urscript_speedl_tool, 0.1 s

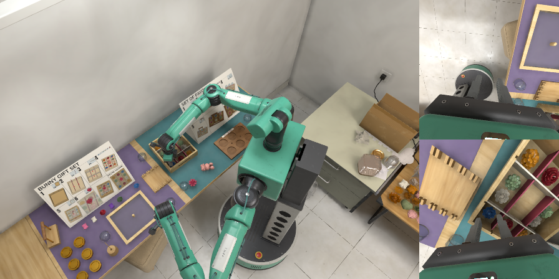R -260 1568 856, 0 100 0, 10 0 100, 36. L -216 1452 439, 1 100 -1, -62 1 79, 35. Base. Camera 1630, -2 84 54, 100 2 0

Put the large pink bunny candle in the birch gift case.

speedl(in_tool([-0.087, 0.003, -0.136, 0.02, 0.00, -0.26]), a=5) # right
rq_move(102) # right
speedl(in_tool([0.000, 0.000, 0.000, 0.00, 0.00, 0.00]), a=5) # left
rq_move(174) # left
set_base([0.000, 0.000, 0.00])
